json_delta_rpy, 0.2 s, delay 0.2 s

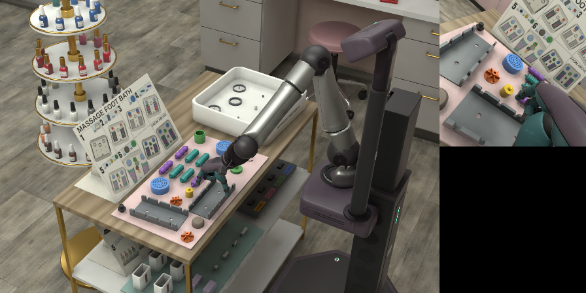R 407 292 67, 0 0 -100, 100 2 0, 70, tips 15 -11 123, 15 104 124, 6 43 75, -10 40 66, -21 39 60. Base. Camera -449 1700 1474, 41 -69 -60, -86 -51 0

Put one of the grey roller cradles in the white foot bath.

{"arm": {"position": {"x": 0.9, "y": -1.3, "z": -14.2}, "grip": 0.74}}
